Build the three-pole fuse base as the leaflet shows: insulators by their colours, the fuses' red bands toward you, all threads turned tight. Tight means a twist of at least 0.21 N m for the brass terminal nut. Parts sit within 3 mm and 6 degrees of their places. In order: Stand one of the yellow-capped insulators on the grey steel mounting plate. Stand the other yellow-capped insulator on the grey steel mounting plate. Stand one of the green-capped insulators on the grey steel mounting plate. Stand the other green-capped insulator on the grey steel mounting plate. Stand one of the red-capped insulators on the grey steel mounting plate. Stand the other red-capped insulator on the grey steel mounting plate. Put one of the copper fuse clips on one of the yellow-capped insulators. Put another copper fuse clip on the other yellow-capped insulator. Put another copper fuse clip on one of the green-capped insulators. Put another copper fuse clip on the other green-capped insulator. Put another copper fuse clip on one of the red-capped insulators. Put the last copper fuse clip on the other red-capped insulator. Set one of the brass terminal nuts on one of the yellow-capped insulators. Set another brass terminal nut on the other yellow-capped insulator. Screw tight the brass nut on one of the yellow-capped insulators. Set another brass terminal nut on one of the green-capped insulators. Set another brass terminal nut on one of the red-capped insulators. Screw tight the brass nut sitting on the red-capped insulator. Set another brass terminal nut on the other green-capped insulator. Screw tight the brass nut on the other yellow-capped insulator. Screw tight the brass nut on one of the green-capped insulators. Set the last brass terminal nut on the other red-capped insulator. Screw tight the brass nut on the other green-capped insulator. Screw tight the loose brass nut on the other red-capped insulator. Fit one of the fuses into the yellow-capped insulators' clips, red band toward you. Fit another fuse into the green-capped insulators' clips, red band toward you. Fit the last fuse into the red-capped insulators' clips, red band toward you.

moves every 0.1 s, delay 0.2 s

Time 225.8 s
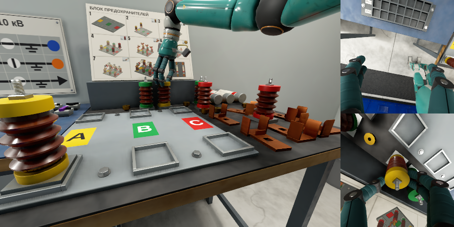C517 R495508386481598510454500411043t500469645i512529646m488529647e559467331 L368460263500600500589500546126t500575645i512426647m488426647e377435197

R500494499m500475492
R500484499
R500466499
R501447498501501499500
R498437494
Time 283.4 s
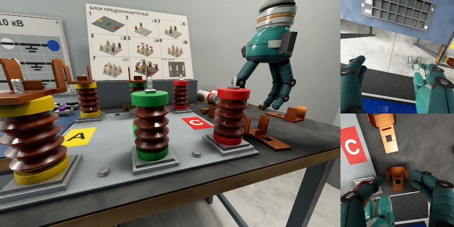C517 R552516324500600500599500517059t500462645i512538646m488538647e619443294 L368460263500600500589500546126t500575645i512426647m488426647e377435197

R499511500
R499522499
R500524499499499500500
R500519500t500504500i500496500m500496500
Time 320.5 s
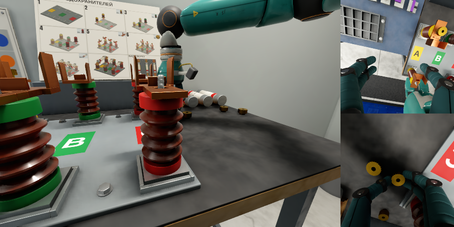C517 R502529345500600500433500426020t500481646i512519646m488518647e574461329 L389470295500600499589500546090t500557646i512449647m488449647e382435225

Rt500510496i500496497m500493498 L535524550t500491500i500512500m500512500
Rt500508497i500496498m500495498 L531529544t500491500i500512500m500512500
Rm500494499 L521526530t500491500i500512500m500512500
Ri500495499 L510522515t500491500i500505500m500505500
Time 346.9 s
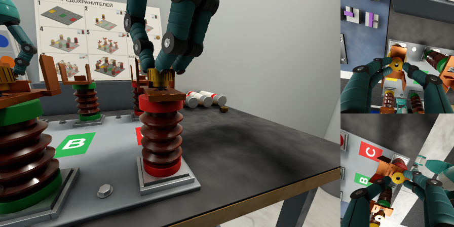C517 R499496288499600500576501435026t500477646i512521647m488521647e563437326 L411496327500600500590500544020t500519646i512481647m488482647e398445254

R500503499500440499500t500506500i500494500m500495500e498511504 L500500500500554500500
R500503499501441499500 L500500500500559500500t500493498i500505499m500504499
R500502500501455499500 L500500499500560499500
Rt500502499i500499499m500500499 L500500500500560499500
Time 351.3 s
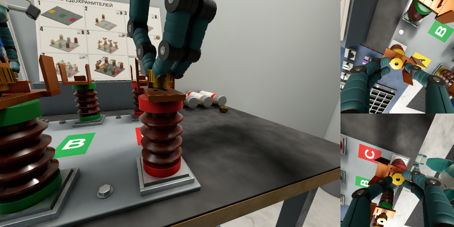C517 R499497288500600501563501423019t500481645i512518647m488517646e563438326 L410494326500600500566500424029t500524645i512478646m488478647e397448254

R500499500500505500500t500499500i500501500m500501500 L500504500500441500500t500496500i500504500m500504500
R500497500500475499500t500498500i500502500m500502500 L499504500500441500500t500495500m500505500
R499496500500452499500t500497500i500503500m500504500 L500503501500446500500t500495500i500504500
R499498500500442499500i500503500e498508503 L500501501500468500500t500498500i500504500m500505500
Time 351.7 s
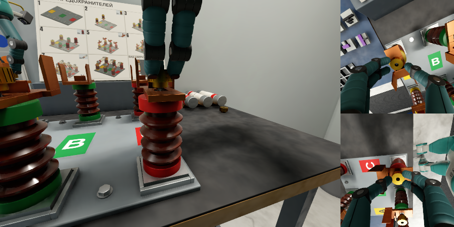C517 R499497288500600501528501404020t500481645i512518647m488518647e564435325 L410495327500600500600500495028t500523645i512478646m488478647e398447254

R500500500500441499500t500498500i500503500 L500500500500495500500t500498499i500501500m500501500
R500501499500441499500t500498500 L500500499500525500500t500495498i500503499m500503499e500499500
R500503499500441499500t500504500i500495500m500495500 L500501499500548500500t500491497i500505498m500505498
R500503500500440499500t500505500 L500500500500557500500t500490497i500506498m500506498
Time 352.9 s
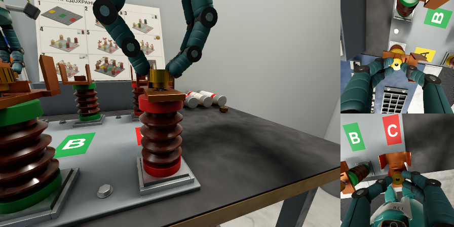C517 R499497288499600500600501509018t500482645i512517646m488517646e562443328 L410495326500600500534500406011t500514643i512485645m488486646e397448254

R500501501499560501500 L501498500500452500500t500508502i500494501m500494501
R501501500499559501500i500496499e503488495 L501498501500442500500t500506500i500495500m500495500
R501500500500555501500t500503499i500497499m500497499 L501499501500440500500t500504500m500495500e501494499
R500500500500533500500t500501500i500499500m500499500 L500502500500441500500i500498500
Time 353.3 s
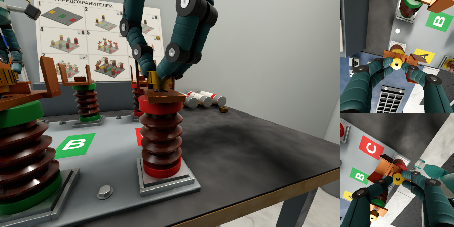C517 R499497288500600500570501429018t500482645i512517646m488517646e563439326 L410495326500600500559500419019t500518645i512482646m488483647e397448254

R500499500500505500500t500499500i500501500m500501500 L500503500499441500500t500497501i500503501m500504500
R499497500500475500500t500498500i500503500m500502500 L500504501499441500500m500505500
R499496500500452499500t500497500i500504500m500504500 L500503501500446501500i500504500
R500498500500442499500t500498500i500503500m500503500 L500501500500468501500t500499500i500501500m500501500
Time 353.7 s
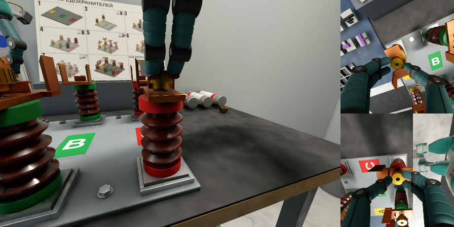C517 R499497288500600500529500404019t500481645i512517646m488518646e564435325 L410495327501600500600499495026t500522645i512479646m488479647e398447254

R500500500500441499500t500498500i500503500e497510503 L500501500500495500500t500496498i500503499m500502499
R500501500500441499500t500498500 L500500500500525500500t500492497i500505498m500505498
R499503499500441499500t500503500i500496500m500496500 L500500499500548500500t500492497
R499503499501441499500e497512505 L500500499500557499500t500492497i500506498m500506498
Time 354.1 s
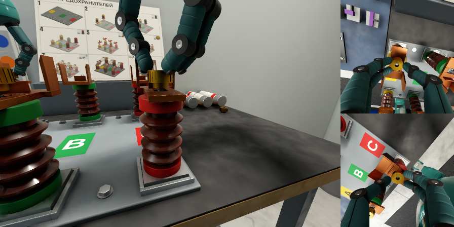C517 R499496288500600500588500453025t500479645i512521646m488521646e563440327 L411496327500600500591500542020t500520646i512482647m488482647e398446254

R500503500501445500500m500496500 L499500500500559499500
R500501500500467500500t500504500i500496500m500496500 L499500500500560500500i500506498
R500501500500495500500t500501500i500499500m500499500 L499500500500560500500t500492497e500500499
R500501500500525500500t500505499i500497499m500496499 L499500500500559500500
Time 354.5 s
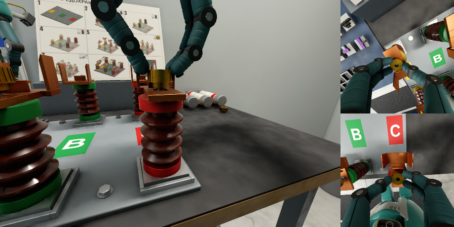C517 R499497288499600500593501537020t500481645i512518646m488518646e562445328 L411496327501600499594499465018t500518645i512483646m488483646e398448254

R500500501500548500500t500508497i500495498m500493498e502489497 L499500500500554499500t500493498i500505499m500505499
R500500501500558501500t500507497i500496498m500494498 L500500500500533499500t500498500i500502500m500501500
R500500501500559501500t500507498i500496499 L500499500500505500500t500501500i500499500m500499500
R500500501499559501500e503489496 L500497500500475501500t500503500i500498500m500498500
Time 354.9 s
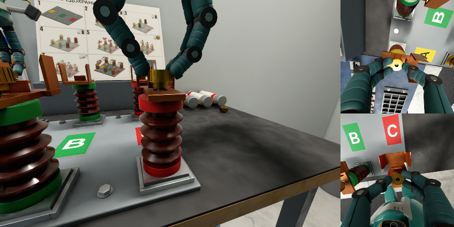C517 R499497288500600500600500509019t500481645i512517646m488517647e562443328 L410496326500600499534499406017t500518645i512483646m488484646e398448254

R500500500499559501500 L501495500500452501500t500504500i500496500m500496500
R501500500500559501500i500495499m500494498 L501497500500443500500i500497500
R501500500500554501500t500504499i500496499m500495499e503488495 L500500501500441500500i500497500m500497500
R500500500500533501500t500502500i500499500m500499500 L500502501500441500500t500502500m500498500
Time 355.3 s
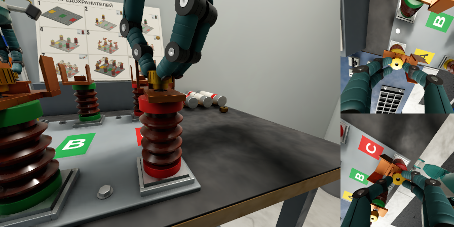C517 R499497288500600500570500428018t500482645i512517646m488518647e563439326 L410495326500600499559500419022t500520645i512481647m488482646e398448254

R500499500500505500500t500499500i500501500m500501500 L501503500500441501500t500496500i500504500m500504500
R500497500500475499500t500498500i500503500m500503500 L500503500500441501500i500505500
R499496500500452499500t500497500i500504500m500504500 L499503501500445500500e500496499
R499497500500442499500t500497500i500504500 L499502501500467500500t500499500i500501500m500501500
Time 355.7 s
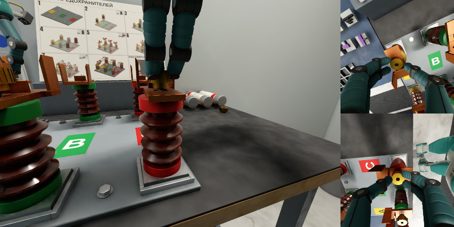C517 R499497288500600500529501404019t500481646i512517647m488518647e564436325 L411495327500600500600500495026t500522645i512479647m488479646e398447254

R500499500500441499500t500497500e499510504 L500501500500495500500t500496498i500502499m500502499
R500502499500441499500i500502500 L500500499500525500500t500492497i500504498m500505498
R499503499500441499500t500505500i500496500m500495500 L500500499500548500500t500491497i500506498m500507498
R500504499500440499500i500495500m500494500e497512504 L500501499500558500500i500506498m500506498
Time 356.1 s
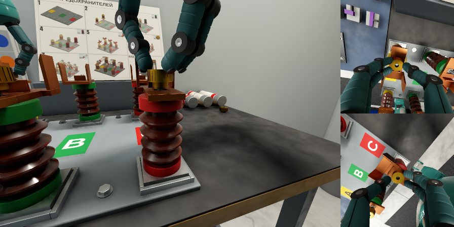C517 R499496288500600500588500453026t500478646i512521647m488522647e563439327 L410496327500600500591500542020t500519645i512482647m488482646e398446254

R500503500500445500500 L500501499500559499500t500495498i500504499m500503499
R500501500500467500500t500501499i500500499m500499499 L499501499500559499500t500497499i500503499m500502499
R500501500501495500500t500505498i500498499m500497498 L499502500500559500500m500502500
R500501501500525500500t500509496i500495498m500494497 L499502500500560500500
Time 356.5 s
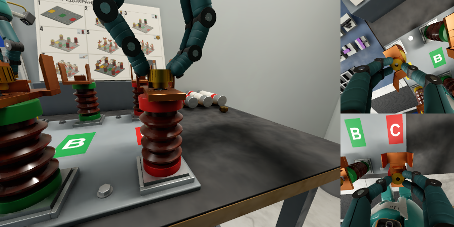C517 R499497288499600499593501537020t500481646i512518647m488518647e562445328 L411496326500600500594500465016t500517644i512484646m488484646e398447254

R500500501500548501500t500510496i500494498 L499501500500555500500t500498500i500502500m500501500
R500500501500558501500t500508498e503487496 L500501500500532500500t500499500i500501500
R500500501500559501500t500508497m500494498 L500501500500505500500t500501500i500499500m500499500
R501500501500559501500t500506498i500497499m500496499 L500498500500475500500t500502500i500498500m500498500
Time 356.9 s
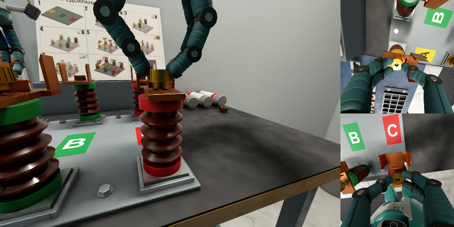C517 R499497288499600500600501509018t500482645i512517646m488517646e562444328 L410496326500600500534500406016t500517644i512484646m488484646e397449254

R501500501499559501500e504488495 L501496500500452500500t500504500i500496500m500496500
R501500501499559501500i500496499m500495499 L501496501500443500500t500503500e502492500
R501500500500555501500t500504498i500497499m500497499 L500499501500441500500t500503500i500497500m500496500
R500499500500533500500t500501500i500499500m500499500 L500501501500440500500t500502500i500498500
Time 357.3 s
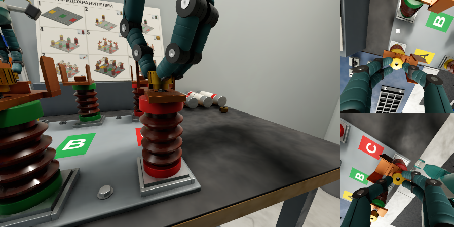C517 R499497288500600500570501429018t500482645i512517646m488517646e563438326 L410495326500600500559500419020t500519645i512482646m488483646e398448254

R500499500500506500500t500499500i500501500m500501500 L500506500499440500500t500497501i500503501m500503501
R500497500500475500500t500498500i500502500m500502500 L500504501500441501500
R500496500500452499500t500497500i500504500m500503500 L500502501500445501500i500504500
R499497500500442499500t500497500i500502500 L500501500500467500500t500499499i500501499m500501499
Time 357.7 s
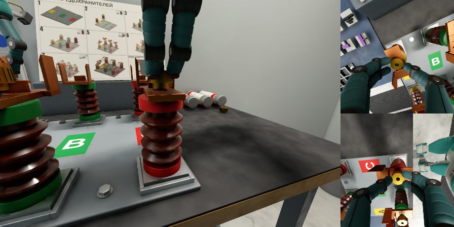C517 R499497288500600501528501404019t500481645i512518646m488518647e564436325 L410496327501600500600499495025t500521645i512479646m488479646e398447254

R499499500500440499500t500497500i500502500m500502500e497509503 L500501500500495500500t500496498i500503498m500503498
R500502499500441499500i500502500m500502500 L500501500500526500500t500493497i500505498m500505498
R500503499500441499500t500504500i500497500m500496500 L500500499500548500500t500494498i500504499m500504499
R500504500501441499500m500495500 L500500499500557500500t500494498
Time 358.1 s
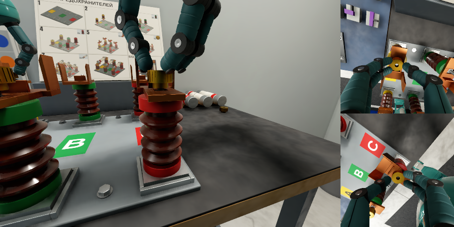C517 R499496288500600500588500453025t500478645i512520646m488521647e563440327 L410496327500600500591500542020t500519645i512482646m488482646e398446254

R499503500501445499500e496509503 L499500499500555499500i500504499m500504499
R500502499500465499500t500499500i500496500m500496500 L499500500500535499500
Rt500502499i500499500m500498499 L500500500500512500500t500494498
Rt500506498i500498499m500496498 Lt500496499i500502499m500502499
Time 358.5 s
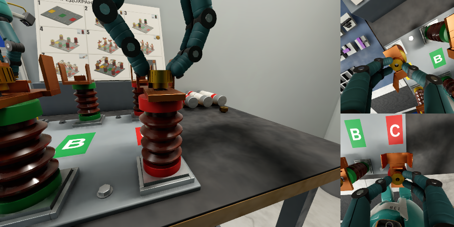C517 R499497288500600500593500537020t500480645i512518646m488518647e561445329 L411496326500600500594500467018t500518645i512483646m488483646e397448254

R500500501500500501500t500510497i500496499m500494498
Rt500507498i500497499m500496499
R500500500500500500500
L500501500500504500500i500503500
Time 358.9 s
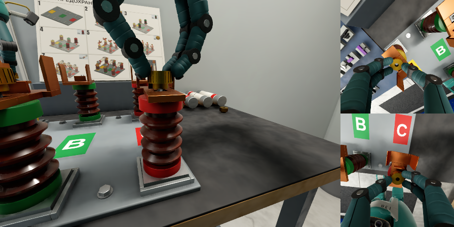C517 R499497288499600500588501547019t500481645i512517646m488517646e561446329 L411496326500600500590500457016t500517645i512483646m488484646e398448254

R500500501500502500500 L499501500500525500500
R500500501500508500500 L499501500500547500500t500497499
R500500501500527500500 L499502500500557500500
R500500501500547501500 L499502500500555500500e499500498
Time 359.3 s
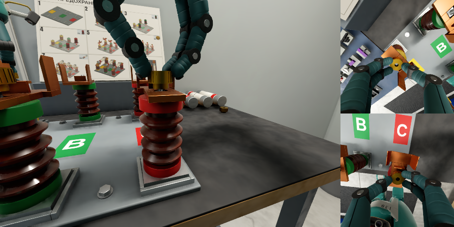C517 R499497288499600500589501546018t500481645i512517646m488517646e561446329 L410496326500600500582500443016t500517645i512483646m488484646e398448254

R500500501500557501500t500508497i500496499m500494498 L500501500500532500500t500499500i500501500m500501500
R500500501500559501500t500506498i500497499m500495498 L500500500500505500500t500501500i500499500m500499500
R500500501499559501500e503489496 L500498500500475500500t500503500i500498500m500497500
R500500501499559501500 L500496500500452500500t500504500i500496500m500496500
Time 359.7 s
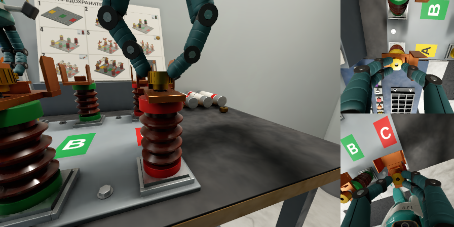C517 R499497288499600500599501487018t500482645i512517646m488517646e562443328 L410496326499600500526500404016t500517645i512483646m488484646e397448254

R501500500500560501500e502487495 L500496501500442500500
R501500500500555501500t500504499i500498499m500496499 L500498501500441500500i500497500
R500500500500532501500t500501500i500499500m500499500 L501502501500441500500t500502500i500498500m500498500
R500499500500505500500t500499500i500501500m500501500 L501504501500441500500t500497501i500504500m500502501
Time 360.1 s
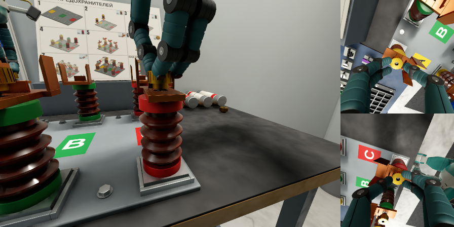C517 R499497288500600500552501415018t500482645i512517646m488517646e563438326 L410495326500600500575500434023t500521645i512480647m488481646e398447254

R500497500500475499500t500498500i500502500m500502500 L500504500500441500500i500505500m500503501
R499496500500452499500t500497500i500504500m500504500e499507503 L499503500499445501500
R499498500500443499500t500497500e498508503 L500502501499467501500t500499500i500501500m500501500
R500500500500441499500t500497500 L500501500500495500500t500496498i500502499m500502499
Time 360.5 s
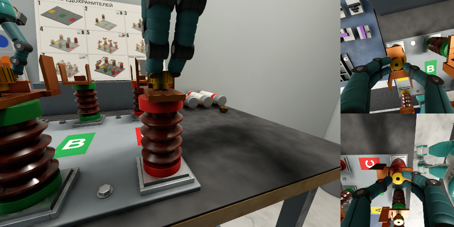C517 R499496288500600501542501409020t500481645i512517646m488519647e563437326 L411496327501600500599499517022t500520645i512481647m488481647e398447254

R500502500500441499500i500502500 L500500500501525499500t500493497i500504498m500504498
R499503499500441499500t500504500i500497500m500496500 L500500499500548499500t500492497i500505498m500505498
R500503499501441499500m500495500e496511503 L500500499500558500500i500505499e500500499
R500503499500445499500m500495500 L500501499500560500500
